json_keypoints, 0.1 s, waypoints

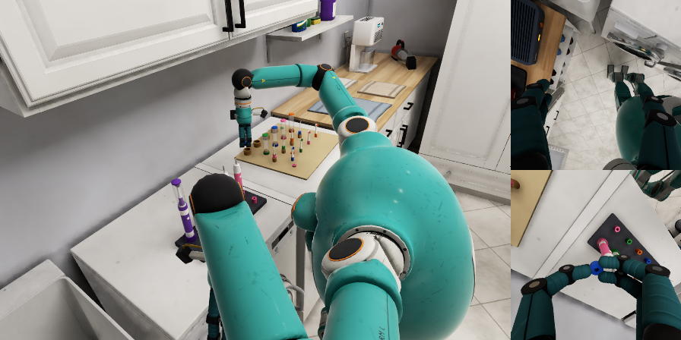R 428 -332 224, 4 9 -99, -40 92 7, 8, tips 0 -14 129, 12 12 130, -12 10 131. L 246 312 277, 0 1 -100, 0 -100 -1, 126, tips 0 75 145, 12 -74 147, -12 -74 147. Base. Camera 94 605 772, 25 -79 -55, -96 -26 -7
{"right": {"points": [422.6, -343.7, 342.9, 433.4, -345.1, 222.6, 422.4, -319.6, 224.6], "thumb": [0.0, -14.2, 128.9], "index": [11.5, 11.6, 130.1], "middle": [-11.5, 9.9, 131.0]}, "left": {"points": [245.8, 310.8, 397.0, 245.9, 239.0, 276.3, 245.6, 385.0, 277.7], "thumb": [0.0, 75.1, 145.4], "index": [11.5, -74.1, 146.5], "middle": [-11.5, -74.1, 146.5]}, "base": [0.0, 0.0, 0.000]}

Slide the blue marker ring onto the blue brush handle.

{"right": {"points": [452.4, -280.4, 358.5, 459.1, -273.6, 238.4, 447.8, -257.3, 240.4], "thumb": [0.0, -11.9, 127.9], "index": [11.5, 8.6, 128.1], "middle": [-11.5, 7.6, 129.7]}, "left": {"points": [245.9, 311.3, 397.5, 246.1, 239.4, 276.8, 245.8, 385.4, 278.1]}, "base": [0.6, 0.2, -0.001]}
